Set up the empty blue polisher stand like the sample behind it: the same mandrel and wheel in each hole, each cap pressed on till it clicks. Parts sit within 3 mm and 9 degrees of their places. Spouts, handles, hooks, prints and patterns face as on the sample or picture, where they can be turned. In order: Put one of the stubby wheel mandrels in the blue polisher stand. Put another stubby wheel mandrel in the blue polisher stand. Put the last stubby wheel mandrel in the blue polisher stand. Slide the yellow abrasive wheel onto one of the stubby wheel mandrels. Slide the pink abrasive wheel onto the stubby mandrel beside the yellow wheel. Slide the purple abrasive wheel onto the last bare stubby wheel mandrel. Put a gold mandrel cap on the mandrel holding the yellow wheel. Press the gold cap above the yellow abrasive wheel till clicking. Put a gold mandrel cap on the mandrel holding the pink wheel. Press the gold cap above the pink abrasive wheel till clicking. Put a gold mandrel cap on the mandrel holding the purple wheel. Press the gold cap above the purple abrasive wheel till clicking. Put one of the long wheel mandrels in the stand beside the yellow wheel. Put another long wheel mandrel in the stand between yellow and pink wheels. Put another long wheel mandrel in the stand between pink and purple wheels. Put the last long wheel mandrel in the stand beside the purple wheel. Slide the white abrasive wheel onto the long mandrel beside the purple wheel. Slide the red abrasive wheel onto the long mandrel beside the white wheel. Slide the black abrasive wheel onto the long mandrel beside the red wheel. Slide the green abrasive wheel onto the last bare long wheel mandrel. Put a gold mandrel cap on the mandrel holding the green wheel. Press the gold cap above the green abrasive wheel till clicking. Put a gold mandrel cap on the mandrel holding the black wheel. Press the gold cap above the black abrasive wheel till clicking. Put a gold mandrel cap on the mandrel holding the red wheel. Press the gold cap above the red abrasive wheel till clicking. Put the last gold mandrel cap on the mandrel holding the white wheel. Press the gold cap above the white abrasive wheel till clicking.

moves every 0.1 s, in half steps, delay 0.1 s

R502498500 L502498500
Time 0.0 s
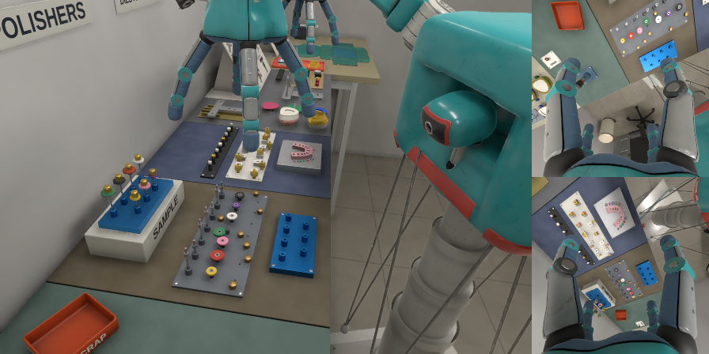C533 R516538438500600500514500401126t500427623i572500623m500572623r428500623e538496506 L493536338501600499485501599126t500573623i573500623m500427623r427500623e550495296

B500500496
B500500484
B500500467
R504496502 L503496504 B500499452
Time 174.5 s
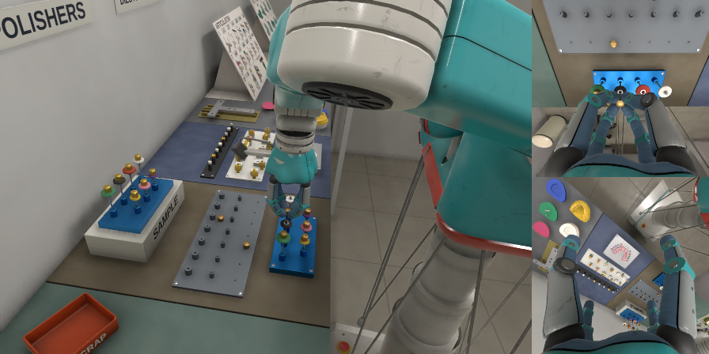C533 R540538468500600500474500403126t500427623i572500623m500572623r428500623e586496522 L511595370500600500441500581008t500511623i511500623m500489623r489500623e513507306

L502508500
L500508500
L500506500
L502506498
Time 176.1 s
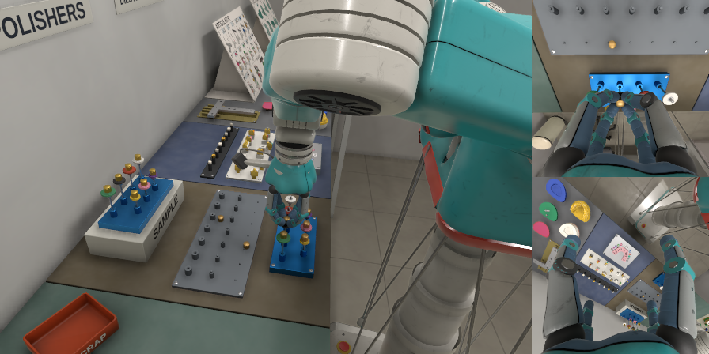C533 R540538468500600500474500403126t500427623i572500623m500572623r428500623e587496522 L511600370500600500441500581010t500512624i512500624m500488624r488500624e512509308

hold
Lt500501500i502500500
Lm500499500r499500500
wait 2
L500486498
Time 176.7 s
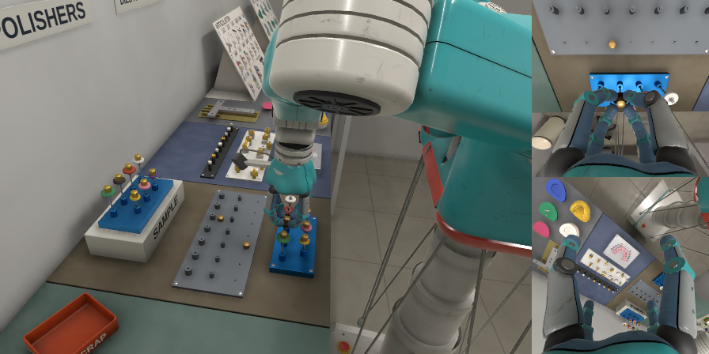C533 R539538468500600500474500403126t500427623i572500623m500572623r428500623e587496522 L511600370500600500441500581016t500514623i515500623m500485623r486500623e511509308

L500476498t500495500i495500500m500504501r503500501
L502480498t500494500r504500501
L502490498t500494500i494500500m500505500r505500500
Lt500494499i494500499m500507499r506500499
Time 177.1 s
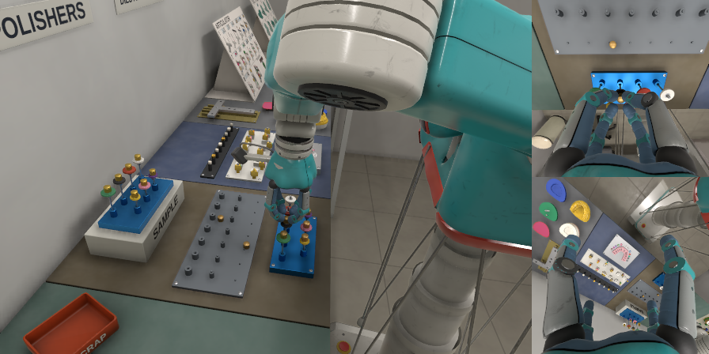C533 R540538468500600500474500403126t500427623i572500623m500572623r428500623e587496522 L511597370500600500441500581010t500511624i512500624m500487624r487500624e512507307

L500500500t500494499i494500499m500507499r506500499
L500504500t500495500i494500500r505500500
L502510498i494500500m500506500r506500500
L502512496t500497498i496500498m500504498r504500498
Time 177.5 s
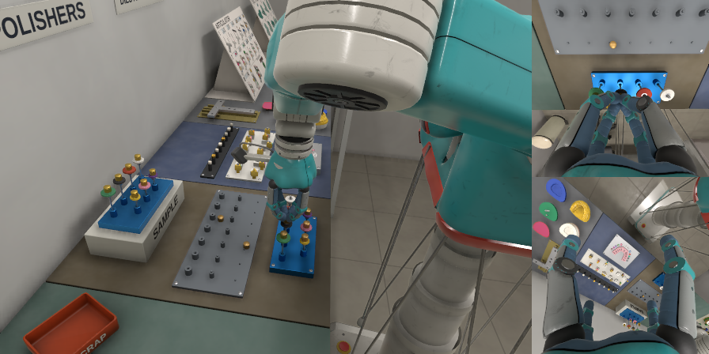C533 R540538468500600500474500403126t500427623i572500623m500572623r428500623e587496522 L511598370500600500441500581001t500506624i508500624m500492624r491500624e512508307

L503518494t500492495i488500493m500511494r511500494
L501524492m500511493
L501526492m500511494
L501526492t500492496
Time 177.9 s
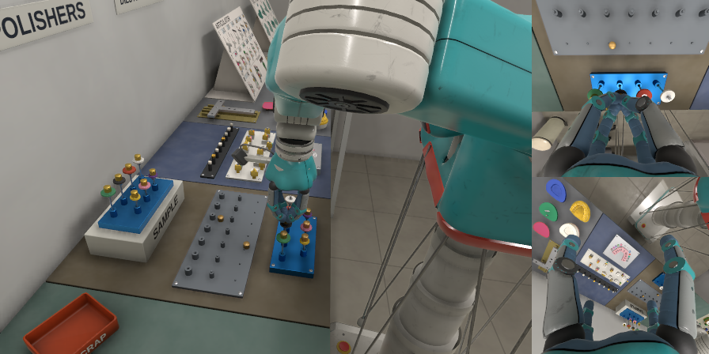C533 R540537468500600500474500403126t500427623i572500623m500572623r428500623e587496522 L511599370499600501441499581000t500506624i508500624m500493624r492500624e512508307

hold
hold
L503512494
L504498498496500498500
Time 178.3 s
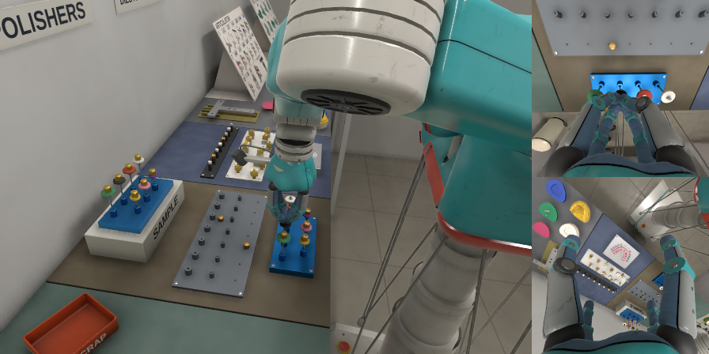C533 R540538468500600500474500403126t500427623i572500623m500572623r428500623e586496522 L511599370499600501441498581000t500506623i508500624m500493624r492500624e512508306

L502484500t500497497i494500495m500506496r506500496
L498472500500502500500t500505499i502500498m500497499r498500499
L480466500500512500500t500510499i509500499m500490499r492500499
L454472501500524500500t500510500m500490500r492500500
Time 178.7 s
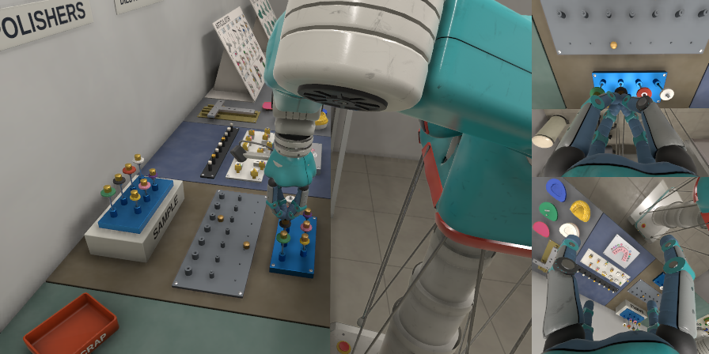C533 R539538468500600500474500403126t500427623i572500623m500572623r428500623e587496522 L510596370500600500441500581000t500507623i508500623m500493623r492500623e513507306

L428500499500528500500
L420530498500528500500e486530512
L444556499500528500500r498500500
L474570499500530502500
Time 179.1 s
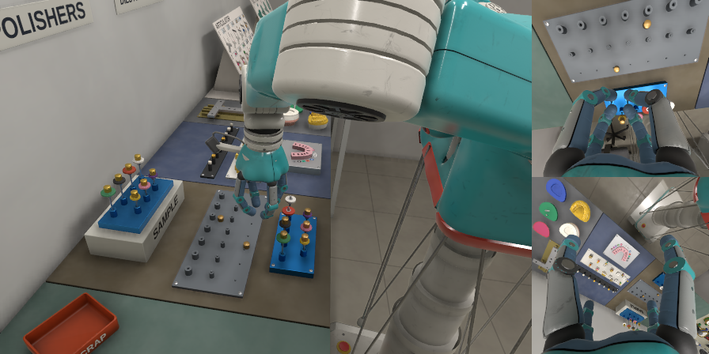C533 R539538468500600500474500403126t500427623i572500623m500572623r428500623e587496522 L497596370501600500458501591019t500516623i516500623m500484623r484500623e512510306

L492558499500530502500
L498536500500526502500
L502516500500516502500
L504504498500506500500
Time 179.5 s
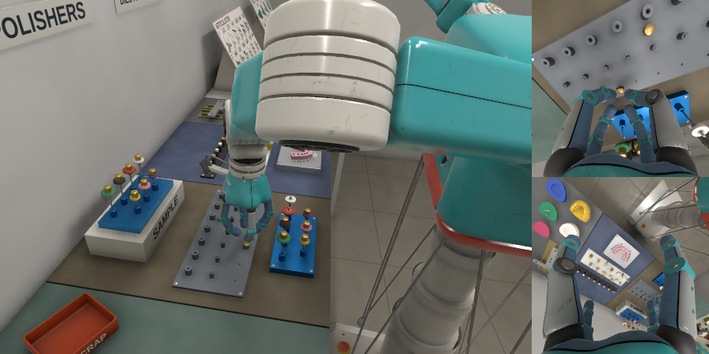C533 R539538468500600500474500403126t500427623i572500623m500572623r428500623e587496522 L493608370500600499478501598020t500517623i516500623m500483623r483500623e509518309

hold
hold
hold
L502510500
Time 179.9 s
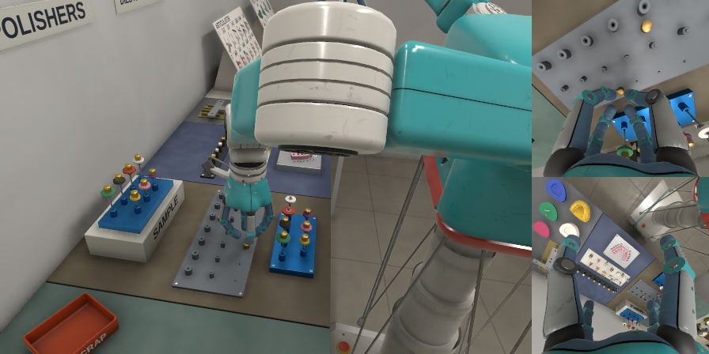C533 R539538468500600500474500403126t500427623i572500623m500572623r428500623e587496522 L493609370500600499481501598020t500517623i516500623m500483623r483500623e509518309

L502524500
L500528500
L500524500
L502516500
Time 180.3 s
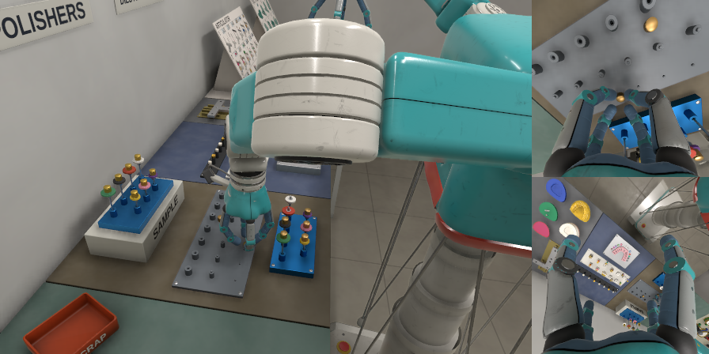C533 R539538468500600500474500403126t500427623i572500623m500572623r428500623e586496522 L493614370500600499481501598020t500517623i516500623m500483623r483500623e508521310

L502508500t500496500i496500500m500504500r504500500
Lt500495500i495500500m500505500
Lt500495500m500505500r505500500
L502496498t500495500i495500500m500505500r505500500
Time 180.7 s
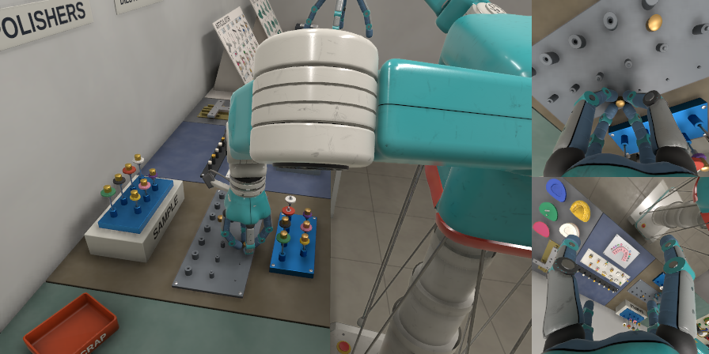C533 R539538468500600500474500403126t500427623i572500623m500572623r428500623e586496522 L493616370500600499481501598013t500513623i513500623m500486623r486500623e507523311

Lt500495500i495500500m500505500r505500500
Lt500498500i495500500m500506500r505500500
Lt500497499i496500498m500505498r504500498
L502496500t500496497i494500496m500506496r506500496
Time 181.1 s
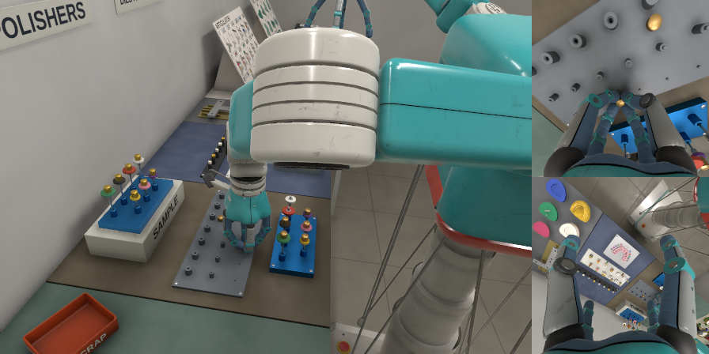C533 R540538468500600500474500403126t500427623i572500623m500572623r428500623e586496522 L493616370500600499481501598009t500511624i511500624m500489625r489500624e507523310

L502488500
L502476500i495500497r505500497
L500460500500490500500
L502446500500480500500
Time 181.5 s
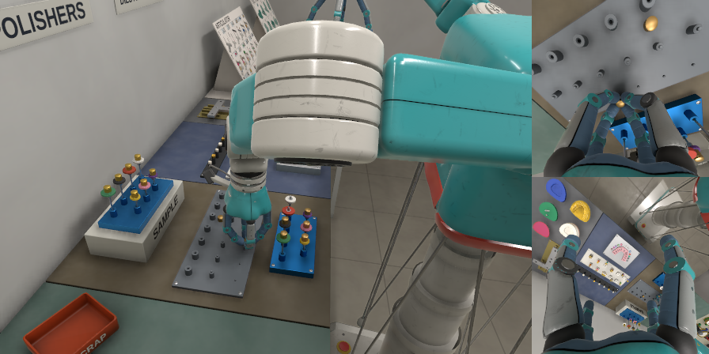C533 R539538468500600500474500403126t500427623i572500623m500572623r428500623e586496522 L493613370500600499480501598008t500510623i510500623m500489623r489500623e508521310

L506424503500478500500e513452490
L515408506500478500500e517442490
L542418519500476500500e516446500
L569442532500476500500
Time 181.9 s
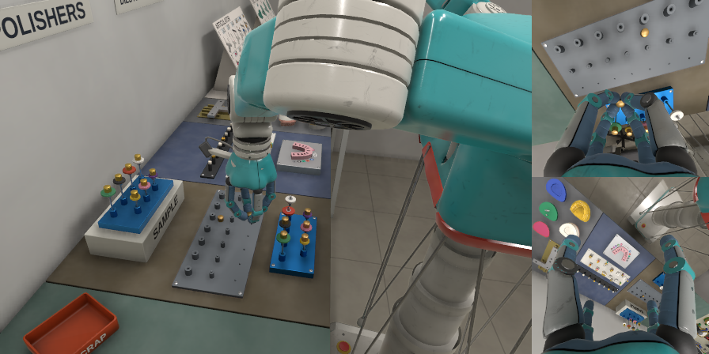C533 R539538468500600500474500403126t500427623i572500623m500572623r428500623e586496522 L495597371500600500463500593008t500510623i510500623m500489623r489500623e511512308

L576474537500478500500
L569496532500478500500
L548510522500476498500
L527514513500478498500
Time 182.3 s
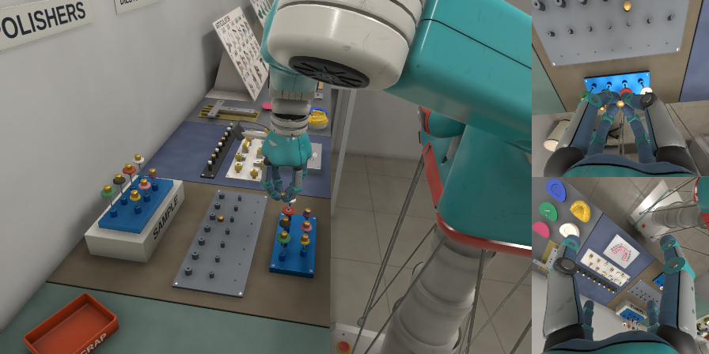C533 R540538468500600500474500403126t500427623i572500623m500572623r428500623e586496522 L510592378500600499448500585008t500510623i510500623m500489623r489500623e512505313

L513510506500486500500
hold
hold
hold
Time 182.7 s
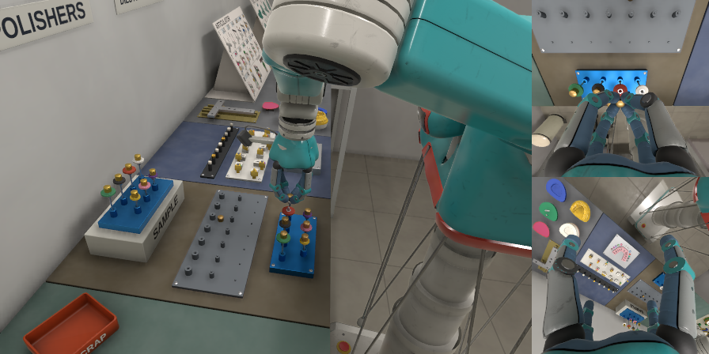C533 R540538468500600500474500403126t500427623i572500623m500572623r428500623e586496522 L512594379500600499441500581008t500510623i510500623m500489623r489500623e511506315

hold
L500500500
L500504500
L502506498
L502506498
L502506500
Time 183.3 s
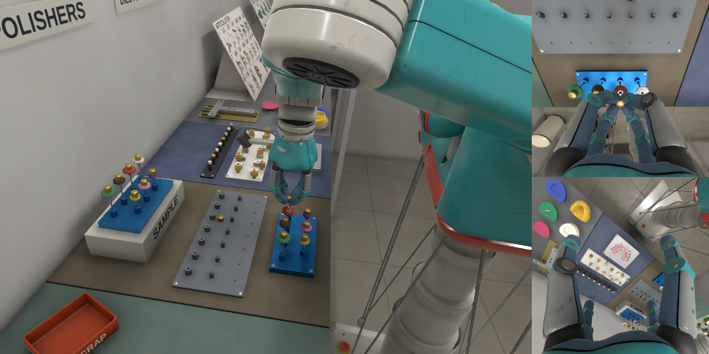C533 R539538468500600500474500403126t500427623i572500623m500572623r428500623e586496522 L512595379500600500441500581008t500510623i510500623m500489623r489500623e511507316

L502508500
L502508500
L502506498
L500506498
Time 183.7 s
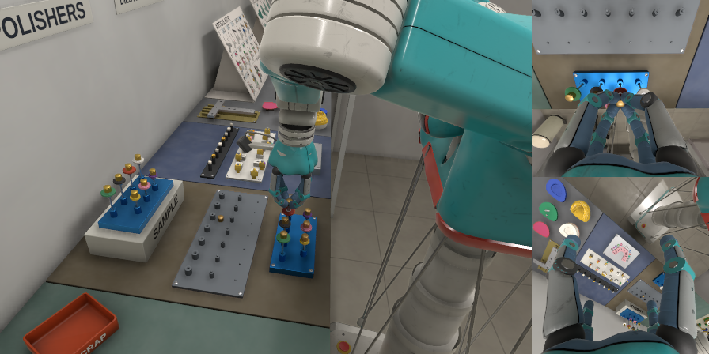C533 R539538468500600500474500403126t500427623i572500623m500572623r428500623e587496522 L512598379500600500441500581008t500510623i510500623m500489623r489500623e510508316

L500506500
L502506500
L502504498
L502502498
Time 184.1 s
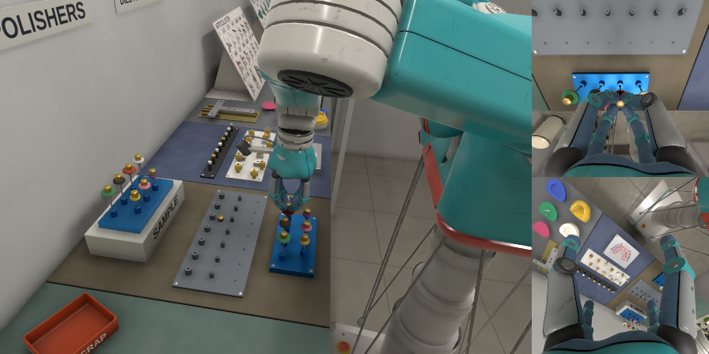C533 R539538468500600500474500403126t500427623i572500623m500572623r428500623e587496522 L512599379500600500441500581008t500510623i510500623m500489623r489500623e510509317

hold
hold
hold
L502498500t500498499i497500499m500502499r502500499
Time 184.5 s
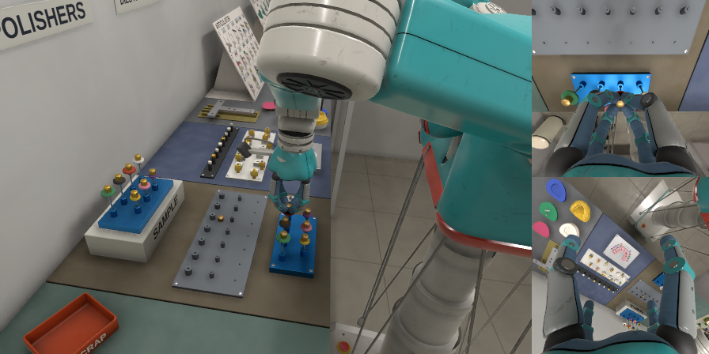C533 R539538468500600500474500403126t500427623i572500623m500572623r428500623e586496522 L512600379500600500441500581008t500510623i510500623m500489623r489500623e510509317

L502500500t500499500i499500500m500501500r501500500
Lt500502500i502500500m500499500r499500500
Lt500503500i503500500m500497500r497500500
Lt500503500
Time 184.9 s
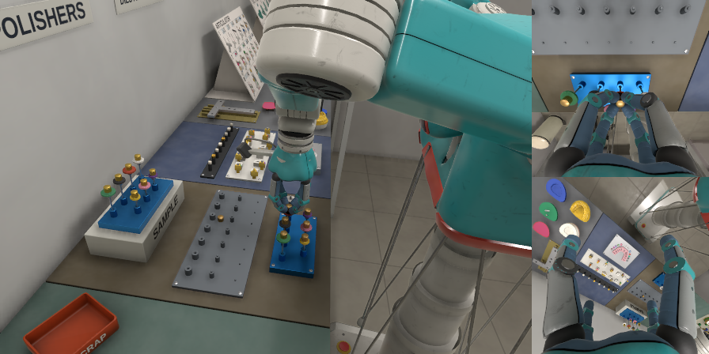C533 R539538468500600500474500403126t500427623i572500623m500572623r428500623e586496522 L512600379500600500441500581009t500511623i511500624m500488624r488500623e509509317

Lt500502500i502500500
L500496500i502500500
L500486498t500501500
L502478498t500495500i495500500m500505500r504500500
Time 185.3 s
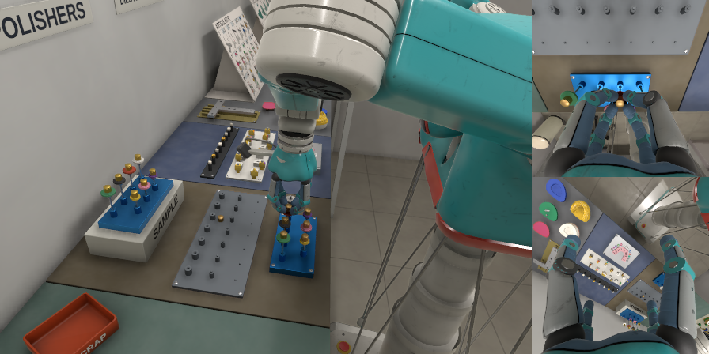C533 R539538468500600500474500403126t500427623i572500623m500572623r428500623e586496522 L512600379500600500441500581015t500514623i514500623m500486623r486500623e509510317

L504482498r505500500
L502490500t500494500i494500500m500506500r505500500
Lt500494500i494500500m500506500r506500500
L500500500t500495500i494500500m500506500r506500500
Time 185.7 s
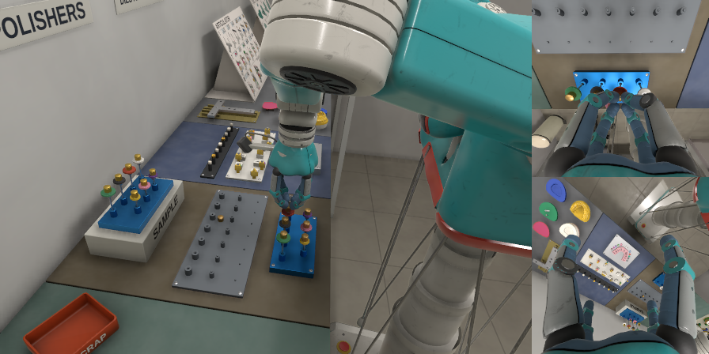C533 R540538468500600500474500403126t500427623i572500623m500572623r428500623e586496522 L512597379500600500441500581006t500509623i510500624m500490624r489500623e510508316

L502504498t500494499i494500499m500506499r506500499
L502508498t500496498i494500497m500505497
L502514496t500491495i488500493m500512493r511500493
L503518494i487500493r512500493
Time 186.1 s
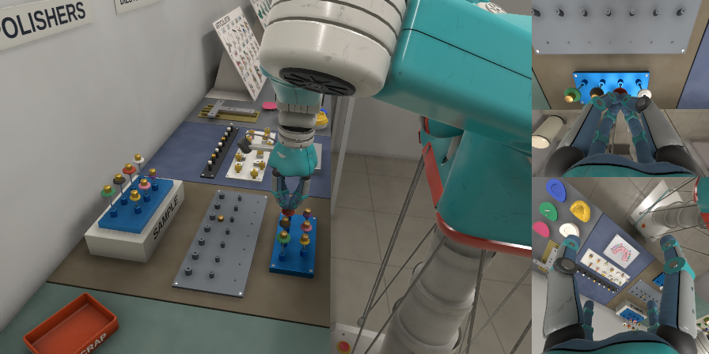C533 R540538468500600500474500403126t500427623i572500623m500572623r428500623e586496522 L512598379500600500441500581001t500507624i508500625m500493625r492500625e510508316

L503522494i488500494
L503526492r511500494
L503526492i487500494m500512494r512500494
Li488500494r511500494e495512505
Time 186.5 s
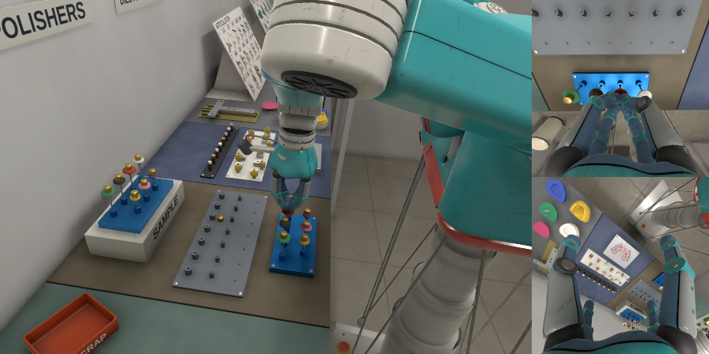C533 R540537468500600500474500403126t500427623i572500623m500572623r428500623e587496522 L512599379499600500441499581000t500506624i507500624m500493624r493500624e510509316

hold
hold
hold
L500512498
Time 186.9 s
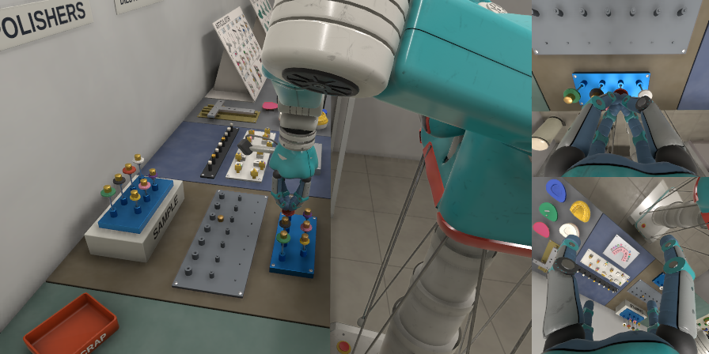C533 R540538468500600500474500403126t500427623i572500623m500572623r428500623e586496522 L512599379499600500441499581000t500506624i507500624m500493624r493500624e510508316

L500498500m500511494
L500484502t500497497i493500496m500506496r506500496
L500472502t500505499i502500498m500497498r497500498
L483468506500502500500t500510499i509500499m500491499r491500499
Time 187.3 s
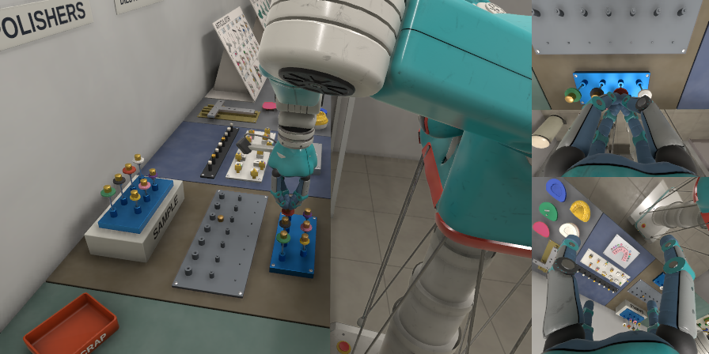C533 R539538468500600500474500403126t500427623i572500623m500572623r428500623e587496522 L512597379500600499441501581000t500506624i507500624m500493624r493500624e510508316

L462472512500504500500t500509500i509500499m500491500r491500500
L435482518500504500500e497502512
L417492524500504500500e493510523
L408498525500504500500t500501500
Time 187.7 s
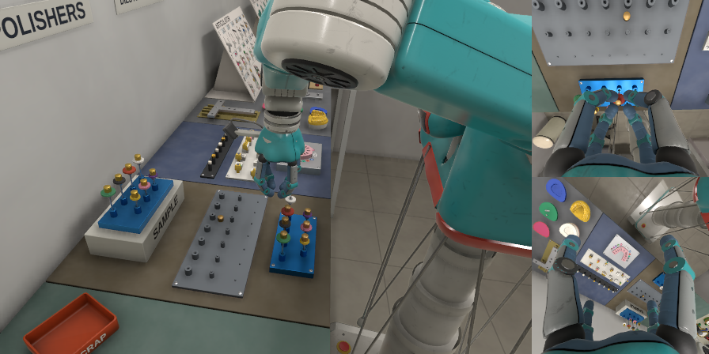C533 R539537468500600500474500403126t500427623i572500623m500572623r428500623e587496522 L504592382500600500443501582017t500516623i515500623m500485623r485500623e510507316

L410504526500504500500m500499500
L419524525
L433548520502504502500
L458560511500504502500
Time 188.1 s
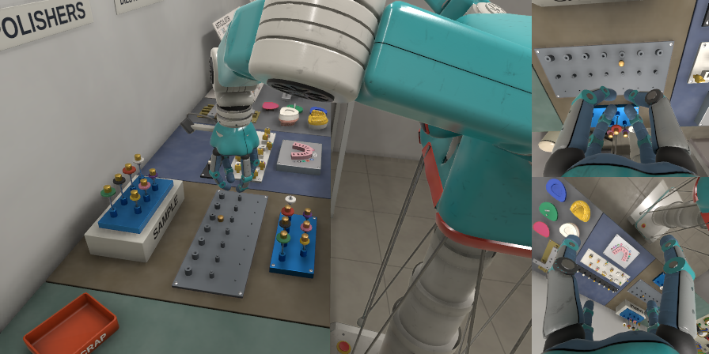C533 R539538468500600500474500403126t500427623i572500623m500572623r428500623e587496522 L485595387501600499445501583019t500516623i516500623m500484623r483500623e508514324

L483560504500504502500
L496546500
L500528498502504500500
L502512500
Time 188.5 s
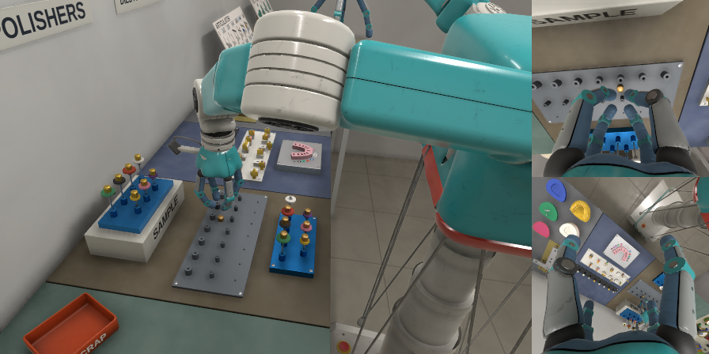C533 R539538468500600500474500403126t500427623i572500623m500572623r428500623e587496522 L479607389500600499447501585019t500516623i516500623m500483623r483500623e506523328

hold
hold
hold
hold
L500510498
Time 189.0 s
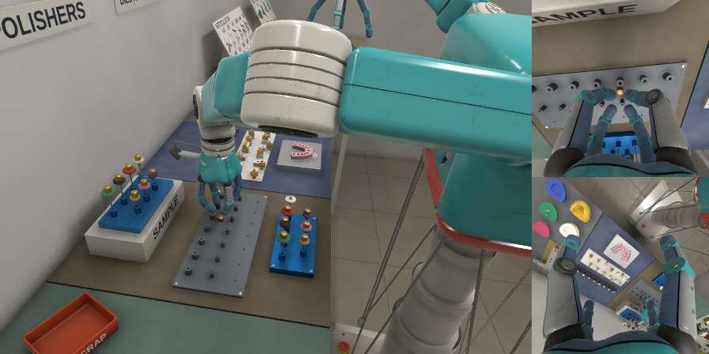C533 R539538468500600500474500403126t500427623i572500623m500572623r428500623e586496522 L479609389501600500448500586020t500516623i516500623m500483623r483500623e505524328

L500524498
L500528500
L502522500
L502516498
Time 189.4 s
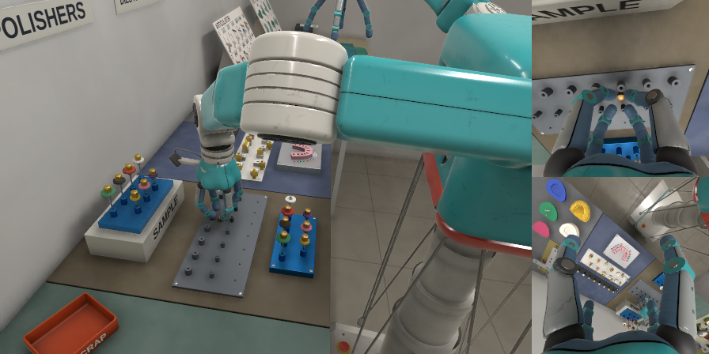C533 R539538468500600500474500403126t500427623i572500623m500572623r428500623e586496522 L479614389501600500448500586020t500516623i516500623m500483623r483500623e505527329

L502508498t500496500i497500500m500504500r504500500
Lt500495500i496500500m500505500r505500500
Li496500500m500505500r505500500
Lt500495500i495500500m500505500r506500500
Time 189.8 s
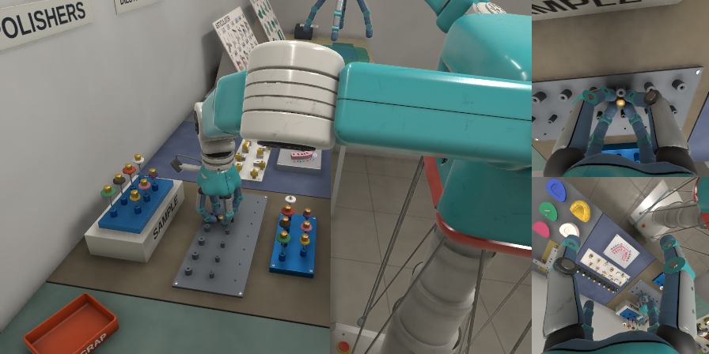C533 R539538468500600500474500403126t500427623i572500623m500572623r428500623e586496522 L479616389501600500448500586015t500514623i515500623m500486623r485500623e505529329

Lt500495500i495500500m500505500r505500500
Lt500496500i495500500m500504500r506500500
L500496500t500497498i497500498m500504497r504500497
L500496500t500496497i495500497m500507496r507500496
